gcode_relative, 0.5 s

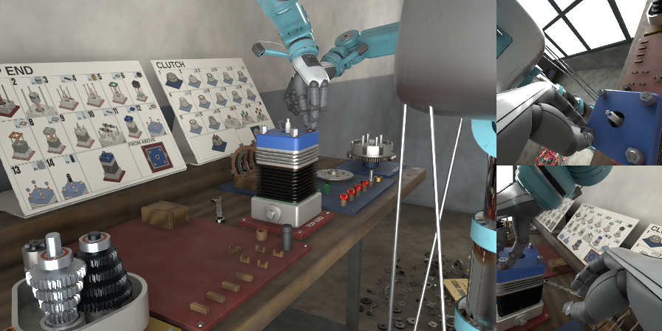R 515 -29 211, -32 39 -86, 52 84 19, 21, tips 15 29 125, 21 65 125, 4 65 125. L 393 64 204, 0 0 -100, 98 -21 0, 3, tips 15 -34 124, 16 -59 127, 6 -45 63. Base. Camera -312 704 340, 80 -55 -23, -57 -82 -1

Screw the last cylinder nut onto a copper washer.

T1 G91 G1 X0.0 Y0.0 Z0.0 A0.0 B0.0 C0.0 S20.7
T2 G91 G1 X0.0 Y0.7 Z-0.4 A0.2 B0.1 C41.7 S14.3
T2 M100 (thumb) -0.9 6.9 0.3
T2 M100 (index) -0.9 -10.5 -1.6
T2 M100 (middle) 0.0 0.6 5.1
